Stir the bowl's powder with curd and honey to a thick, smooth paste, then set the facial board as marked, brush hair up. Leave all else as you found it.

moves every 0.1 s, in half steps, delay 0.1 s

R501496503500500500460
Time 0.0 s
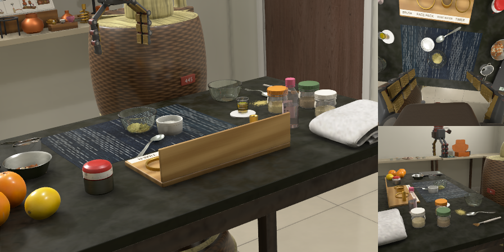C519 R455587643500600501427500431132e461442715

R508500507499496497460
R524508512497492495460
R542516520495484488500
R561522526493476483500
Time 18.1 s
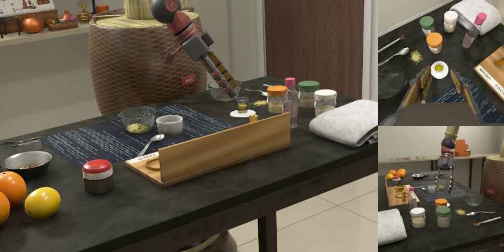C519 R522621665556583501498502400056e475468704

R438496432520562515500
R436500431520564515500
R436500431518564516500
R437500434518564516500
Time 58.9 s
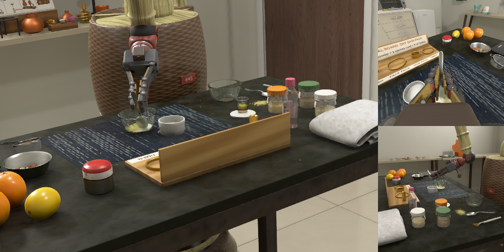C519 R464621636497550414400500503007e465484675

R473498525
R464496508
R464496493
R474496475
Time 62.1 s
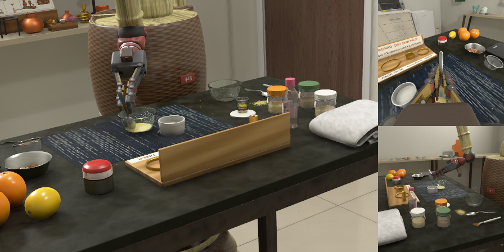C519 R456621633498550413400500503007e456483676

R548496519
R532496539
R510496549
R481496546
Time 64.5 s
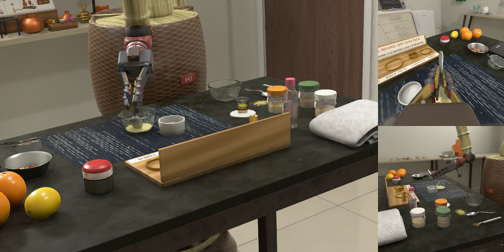C519 R462621635497550414400500503007e463483677

R493496527
R482498524
R475498513
R472498502
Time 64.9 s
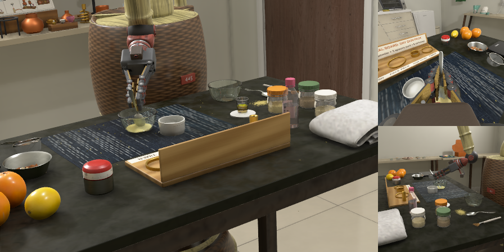C519 R460621639497550413400500503007e459484677

R476496488
R482496478
R497496470
R512496468
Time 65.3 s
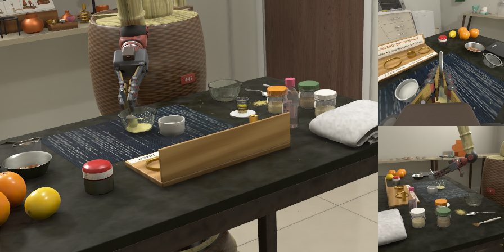C519 R456621637498550413400500503007e455484678

R531496476
R544496493
R544496514
R534496532
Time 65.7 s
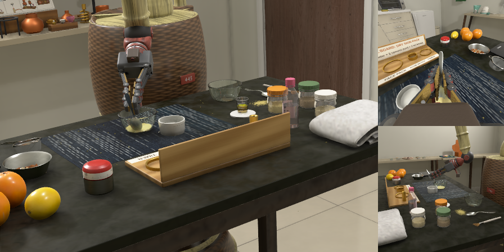C519 R461621632497550414400500503007e462483677

R515496545
R498496547
R477496539
R462498526
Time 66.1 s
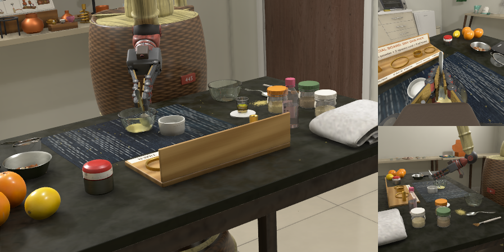C519 R465621639497550413400500503007e467484678

R454498498
R457496476
R480496462
R508496463
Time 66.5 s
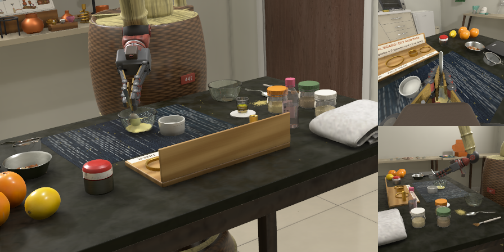C519 R457621639498550413400501503007e456484678

R530496478
R537496497
R528496517
R514496528
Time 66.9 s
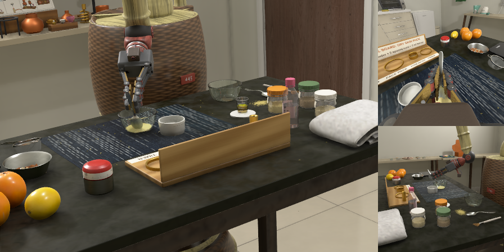C519 R462621635497550413400500503007e463483678

R495496530
R480496525
R470498514
R470498501
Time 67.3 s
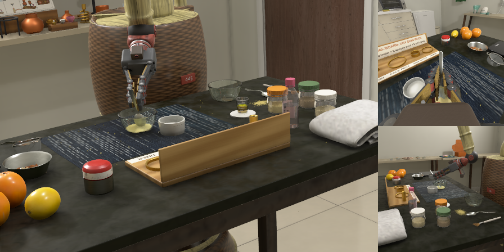C519 R461621639497550413400500503007e461484678

R477496486
R484496476
R500496468
R514496469
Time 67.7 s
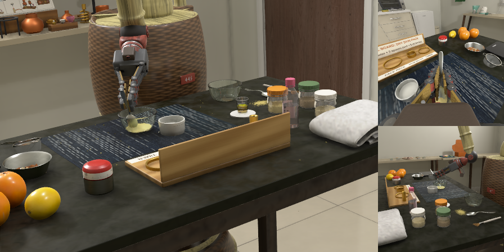C519 R456621636497550413400500503007e455483678

R529496480
R540496494
R540496513
R533496529
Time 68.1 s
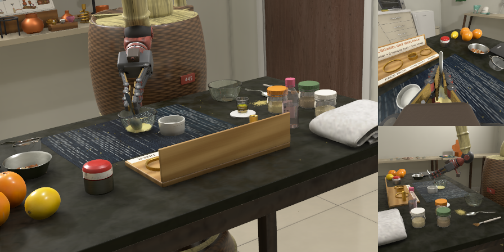C519 R461621632497550414400500503007e462483678

R516496543
R498496546
R477496539
R466498527
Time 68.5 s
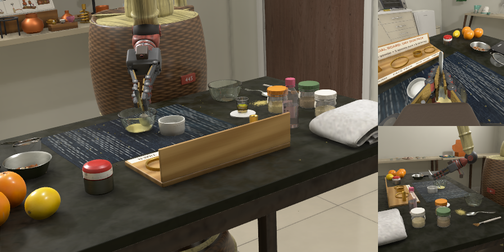C519 R464620640497550413400500503007e465484679

R474498517
hold
hold
hold
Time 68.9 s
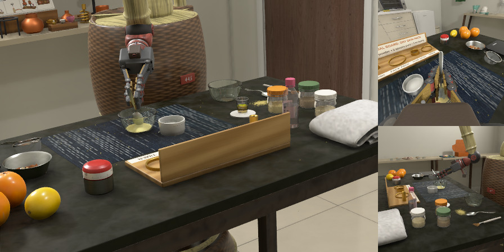C519 R460621642498550413400501503007e460484679

hold
hold
hold
hold
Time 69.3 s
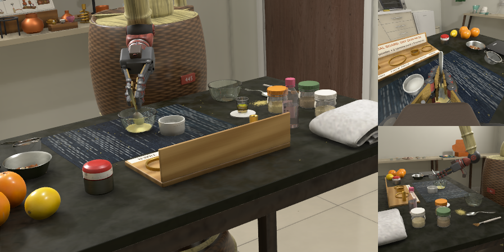C519 R460621642497550413400500503007e460484679

hold
hold
hold
hold
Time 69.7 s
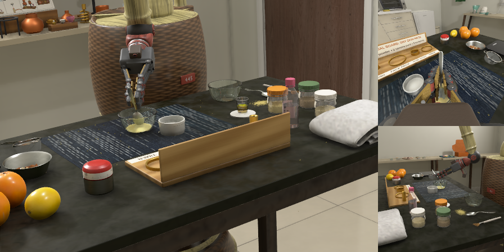C519 R460621642497550413400500503007e460484679

hold
hold
hold
hold
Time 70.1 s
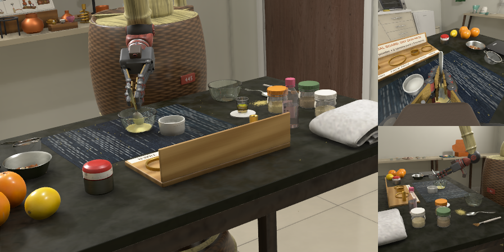C519 R460621642497550413400500503007e460484679

hold
hold
hold
hold
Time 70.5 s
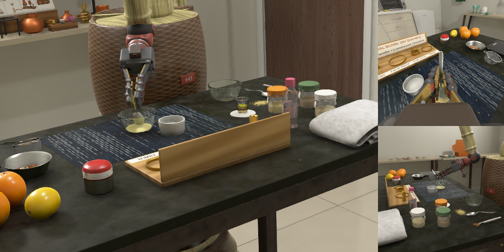C519 R460621642497550413400500503007e460484679

R499482491
R499466483
R498454480504500501500
R499452483508500501500
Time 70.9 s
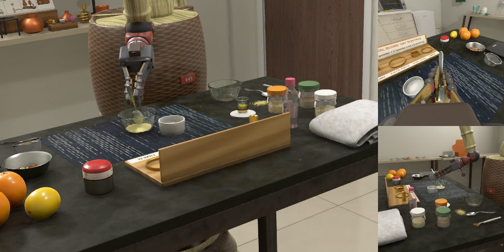C519 R460618640497550413400500503007e460481680

R499454483515500498500
R500460481523500499500
R500480475538500499500
R500500468551500497500
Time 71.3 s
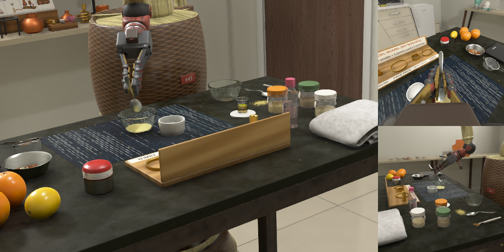C519 R460610636497559419400500503007e461465690

R501514465558500495500
R500518468560500496500
R500522475561500498500
R500524479559500498500
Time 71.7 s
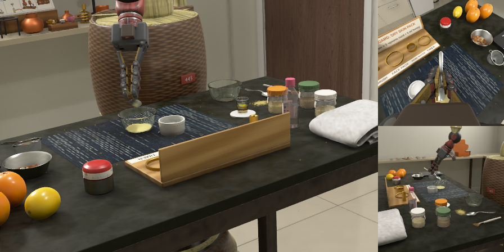C519 R460613628499587451400500503007e461452694

R504524480554502496500
R507524479547504496500
R514518469532510498500
R523514455517516499500
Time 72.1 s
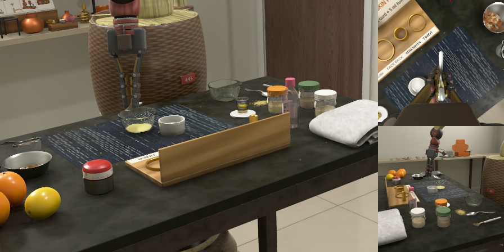C519 R460618623500599486400500505007e462459685

R533512441509522499500
R538516432507524498500
R536524434508526496500
R527536448508526496500
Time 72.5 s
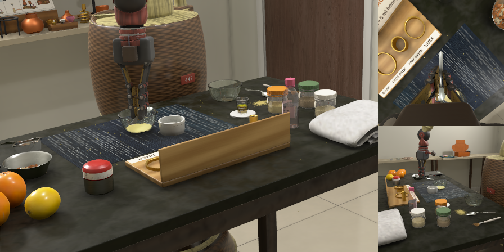C519 R466621612498600493402500519007e466465678

R514548475508524496500
R502556501505520497500
R494550511503514499500
R494538511501510498500
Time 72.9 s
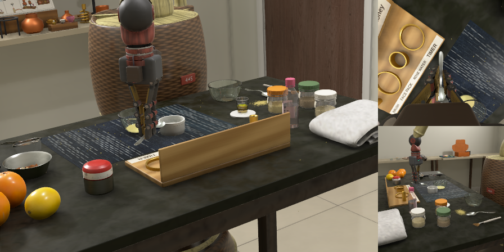C519 R470631605500600499406500535007e467477669

R498524506
R501518504
R499506502
hold
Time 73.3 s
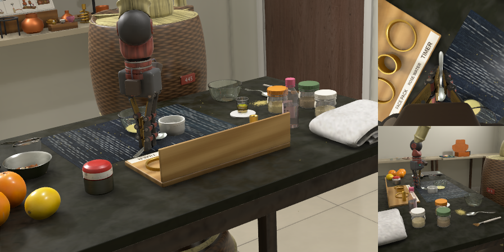C519 R469638606500600500408500539007e467482666

hold
hold
hold
hold
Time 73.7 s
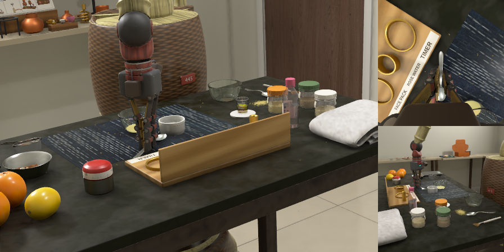C519 R469638606500600500408500539007e466482666

R502496501
R504496501
hold
hold
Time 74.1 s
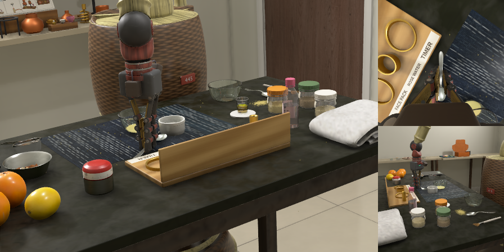C519 R469638606500600500408500539007e467482666

hold
R499496502500500500518
hold
hold
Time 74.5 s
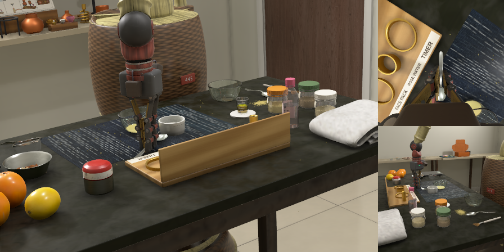C519 R470638606500600500408500539007e467482666

hold
hold
hold
hold
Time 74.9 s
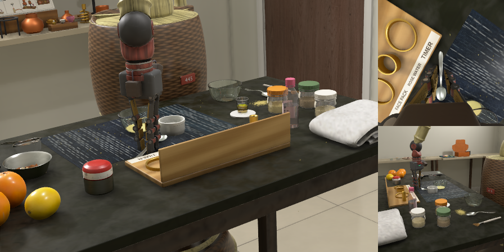C519 R470638606500600500408500539024e467482666

hold
R499482504
R499458504
R499432508500494500500
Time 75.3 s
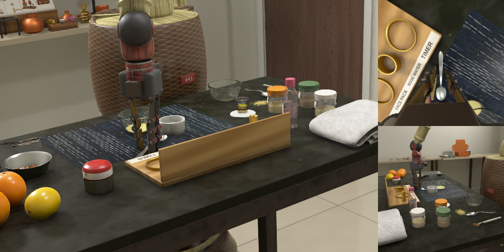C519 R469638606500600500408500539026e467481667

R497418522500486500500
R493428542500472500540
R487450561500458500540
R485474575502448501540
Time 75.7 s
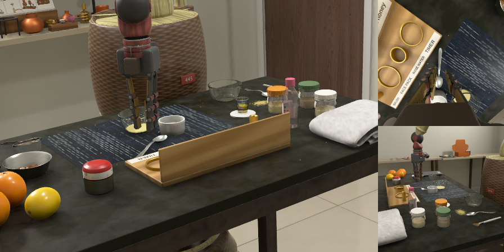C519 R469623610500600499404501530026e466470674

R484486577501444503540
R484492579501444503540
R484494577500444500540
R484494579500444500540
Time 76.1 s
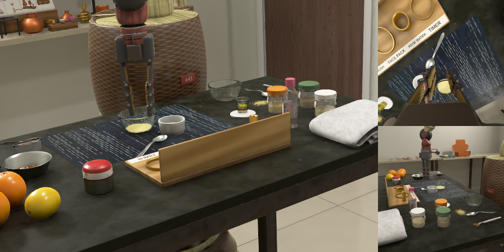C519 R465620627500600500401500487039e464460684

R484494579502444501540
R485500573501450503540
R488510559502458501540
R494514540500472500540
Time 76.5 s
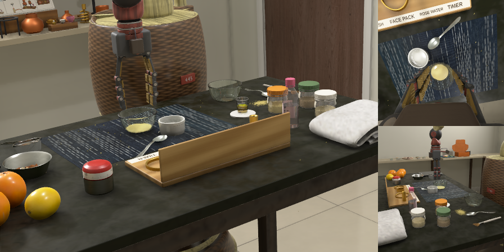C519 R462620640500600500411500455070e462457688

R496508518500486500540
R500500506500496500539
hold
hold
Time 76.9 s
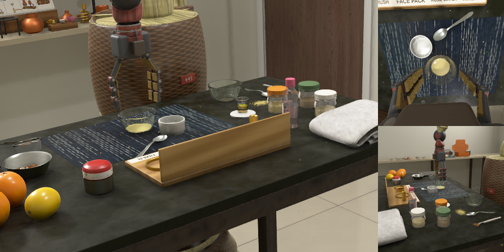C519 R461622645500600500418500443105e462457689

hold
R499496502
R499506502
R501524504
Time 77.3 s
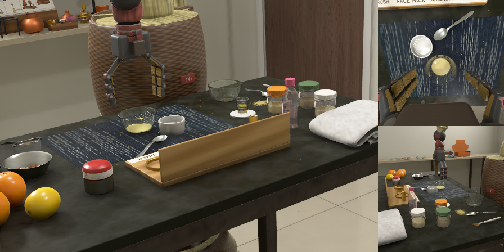C519 R461622645500600500418500443127e462457688

R501534504
R501532503
R499522502
R499516504
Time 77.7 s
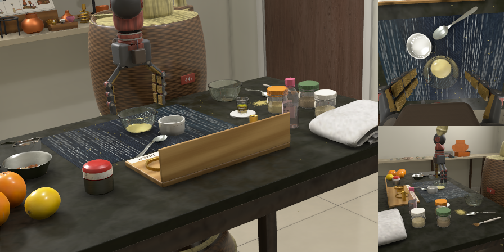C519 R461628645500600500418500443127e462461684

R499510504
hold
R501498503
hold
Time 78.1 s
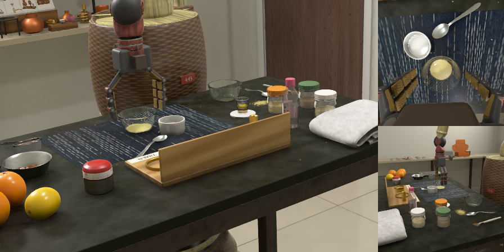C519 R461631645500600500418500443127e461464683

R501496503500500500467
hold
hold
hold
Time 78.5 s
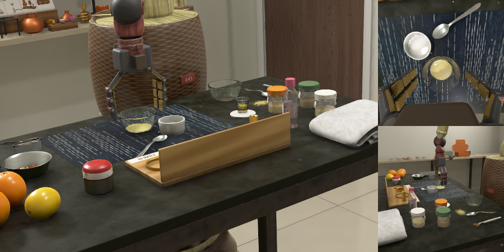C519 R461631645500600500418500443127e462463683

hold
hold
hold
hold
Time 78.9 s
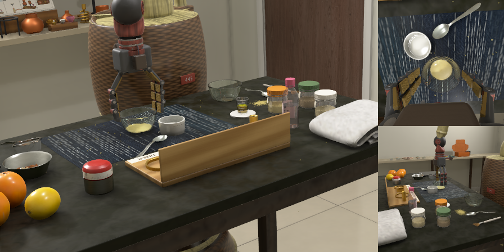C519 R461631645500600500418500443108e462463683

hold
hold
R499498502
Re504500487
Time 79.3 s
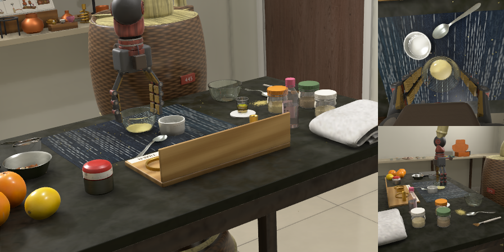C519 R461631645500600500418500443102e462463683

hold
hold
hold
R499472502
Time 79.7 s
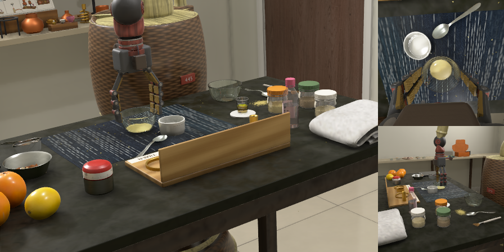C519 R461631645500600500418500443102e461463682

R501448503
R508426494
R521428488
R542446465
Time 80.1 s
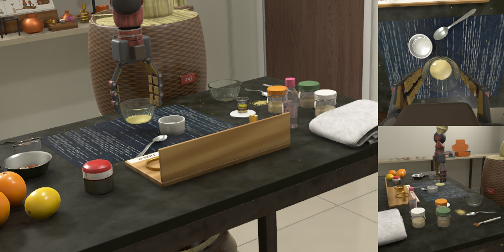C519 R462623645500600500418500443102e462457687

R561470448
R574490437
R577496436
R576498438
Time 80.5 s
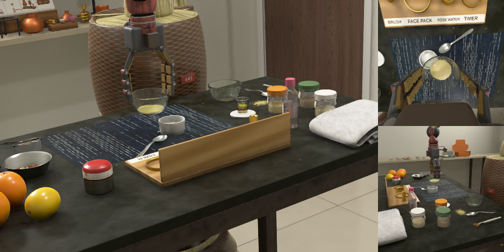C519 R473616636500600501418500443102e469456688

R576496440
R576498440
R576498438
R577498436
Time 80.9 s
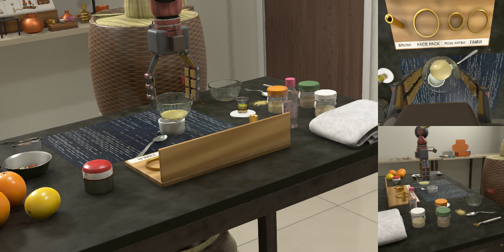C519 R491617621500600501418500443102e480463681

R576498438
R574496437
R574498439
R567506446
